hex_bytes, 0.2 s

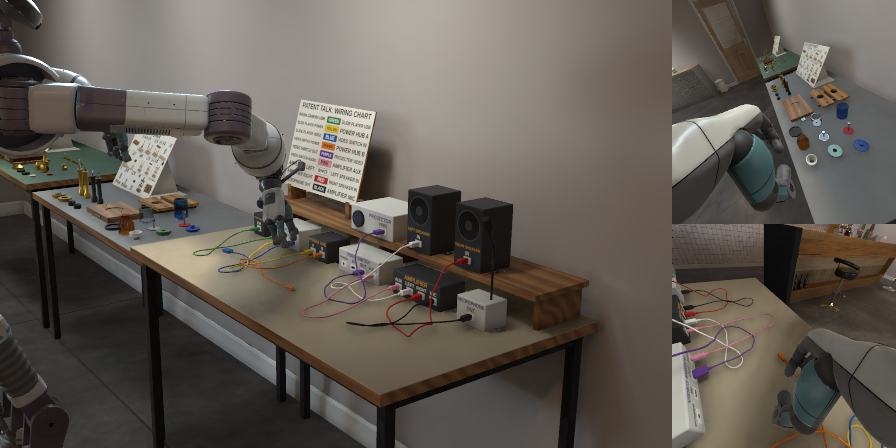R -126 674 2302, 38 93 3, -25 13 -96, 14, tips 24 34 133, 26 82 135, 9 54 93. L -728 534 2825, 20 97 14, 59 0 -81, 11, tips 24 -36 133, 26 -80 135, 8 -54 93. Base. Camera 1571, 0 26 97, 100 0 0

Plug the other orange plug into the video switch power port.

80A94D84468E853A7CE0A800800800800800800800800800800800800800800800E85800800800800800800800800800800800800
